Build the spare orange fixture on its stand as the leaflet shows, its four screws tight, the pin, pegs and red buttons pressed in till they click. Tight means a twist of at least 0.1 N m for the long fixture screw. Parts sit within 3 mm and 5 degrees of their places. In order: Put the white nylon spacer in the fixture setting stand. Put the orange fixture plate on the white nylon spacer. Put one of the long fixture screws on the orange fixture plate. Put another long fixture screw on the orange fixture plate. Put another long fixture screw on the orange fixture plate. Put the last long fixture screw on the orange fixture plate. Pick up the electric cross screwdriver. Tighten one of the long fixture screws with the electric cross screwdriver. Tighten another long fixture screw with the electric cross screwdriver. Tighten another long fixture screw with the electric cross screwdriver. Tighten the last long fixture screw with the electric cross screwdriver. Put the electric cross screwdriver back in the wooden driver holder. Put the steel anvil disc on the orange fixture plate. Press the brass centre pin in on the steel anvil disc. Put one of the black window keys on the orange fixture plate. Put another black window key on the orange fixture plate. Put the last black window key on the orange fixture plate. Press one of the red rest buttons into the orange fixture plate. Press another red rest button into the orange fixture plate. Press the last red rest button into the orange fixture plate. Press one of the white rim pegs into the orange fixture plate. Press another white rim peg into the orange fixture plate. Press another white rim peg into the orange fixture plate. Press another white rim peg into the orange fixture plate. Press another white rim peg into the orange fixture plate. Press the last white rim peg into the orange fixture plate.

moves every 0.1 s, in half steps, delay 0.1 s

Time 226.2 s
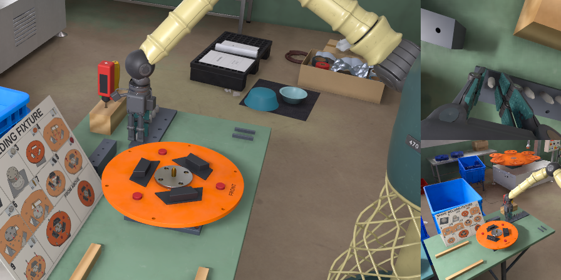C530 R466717622500600500521500598030e549580661

R502498500
hold
R502498500500500500471
hold
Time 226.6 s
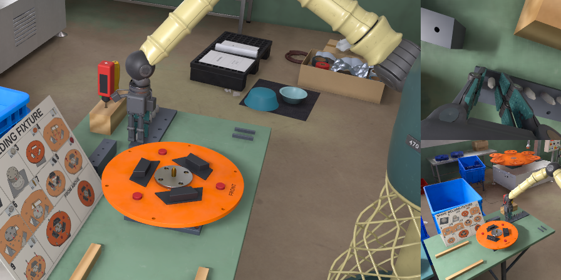C530 R466717622500600500521500598030e549580661

hold
hold
R502496498
R502486498
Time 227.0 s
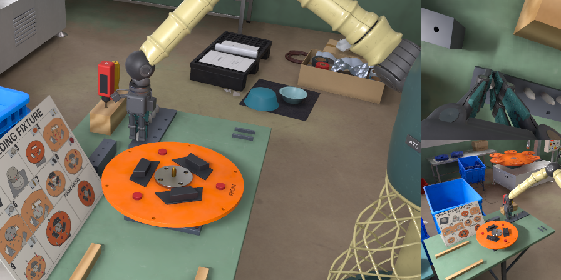C530 R466717622500600500521500598008e549580661

R502472498
R502444498e520476514
R503422495e526466515
R508408470e528454496
